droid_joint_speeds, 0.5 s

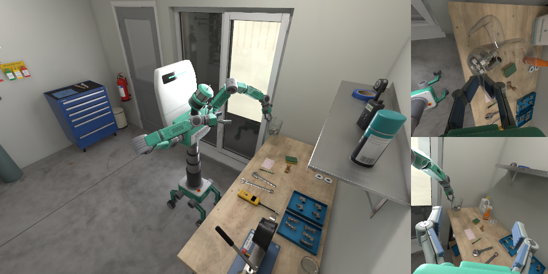R joints 157 60 64 128 102 15 29, 404 -123 1425, 56 83 -7, 83 -55 6, 116. L joints 149 -9 -40 102 51 -47 33, 532 480 1148, 39 3 -92, 92 6 39, 5. Torso joints 335. Base. Camera 904 -1077 2036, -46 67 -58, 82 57 0

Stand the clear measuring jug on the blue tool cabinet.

[0.00, 0.00, 0.00, 0.00, 0.00, 0.00, 0.00, 0.00, 0.00, 0.00, 0.00, 0.00, 0.00, 0.00, 0.00, 1.00, 0.000, -0.163, -0.041, 0.082]
